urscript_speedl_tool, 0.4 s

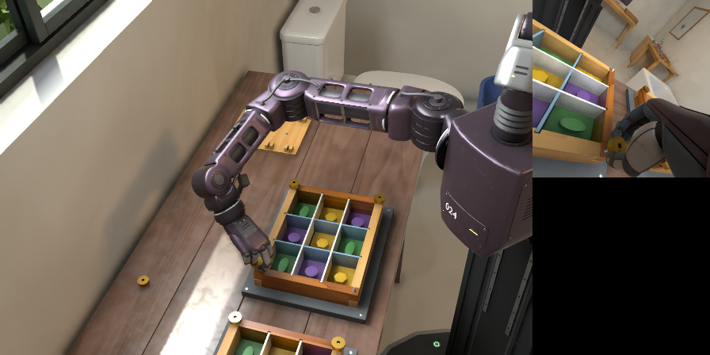R -87 983 831, 0 100 -2, 73 -1 -69, 17, tips 12 23 104, 20 51 105, 5 54 105, -9 36 47, -18 35 43. Base. Camera 1076, -5 67 74, 100 7 0

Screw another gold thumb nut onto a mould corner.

speedl(in_tool([0.001, 0.001, 0.003, 0.00, 0.00, 0.00]), a=5)
rq_move(248)
set_thumb([0.000, 0.000, 0.000])
set_index([0.000, 0.000, 0.000])
set_middle([0.000, 0.000, 0.000])
set_ring([0.000, 0.000, 0.000])
set_little([0.000, 0.000, 0.000])
set_base([0.000, 0.000, 0.000])
